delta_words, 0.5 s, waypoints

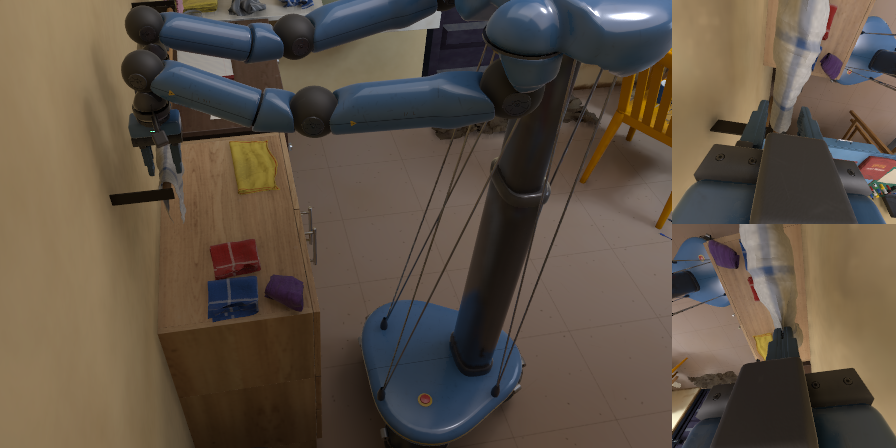R -375 824 1159, 0 100 0, -98 0 -18, 2. L -346 829 996, -1 100 0, 98 1 18, 44. Base. Camera 2124, 1 71 71, 100 -1 0

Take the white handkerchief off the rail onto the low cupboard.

R right 1 down 1 tipaway 0 open 2 L down 18 tipaway 0 B500500500
